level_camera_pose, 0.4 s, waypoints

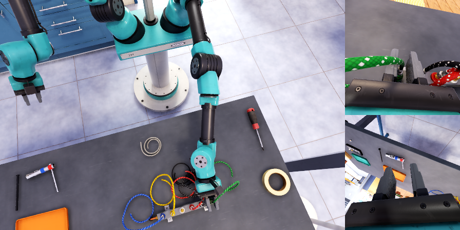R -567 711 311, -21 86 -47, 75 45 48, 30. L 141 853 -88, 20 32 -93, -98 0 -21, 19. Camera 1769, -2 95 32, 100 2 0
R358678328479586453575545548030 L535713228520532407402500479019

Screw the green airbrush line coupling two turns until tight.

L537713231519532407402500479018
